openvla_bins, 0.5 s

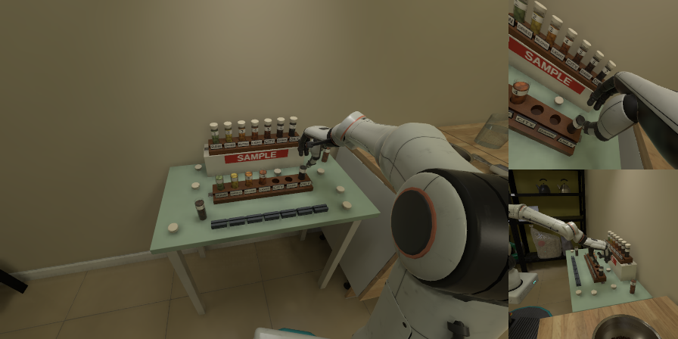R 218 -49 820, -5 62 78, -18 -78 60, 40, tips 21 35 177, 34 97 178, 9 97 178, -14 57 91, -30 55 84. Base. Head 7 38. Camera 614, 0 -78 -62

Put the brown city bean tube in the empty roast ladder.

181 85 162 122 133 130 76 128 128 128 128 128 128 128 128 128 128 128 130 128 128 128 128 128 128 128 128
